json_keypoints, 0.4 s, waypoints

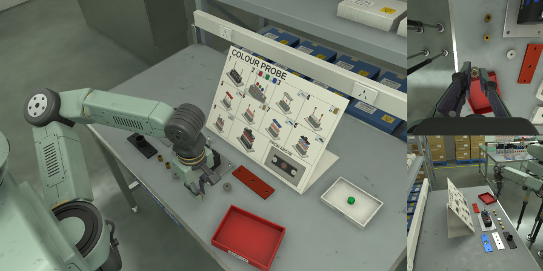R 523 -1 118, 0 1 -100, 100 -2 0, 15. Base. Camera 267 -413 820, 41 56 -72, 73 -67 -11
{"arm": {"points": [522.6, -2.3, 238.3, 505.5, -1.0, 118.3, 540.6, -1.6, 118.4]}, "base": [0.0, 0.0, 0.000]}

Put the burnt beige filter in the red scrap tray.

{"arm": {"points": [550.6, -138.0, 203.8, 535.9, -137.7, 83.8, 565.5, -138.2, 83.8]}, "base": [-0.1, 0.0, 0.000]}
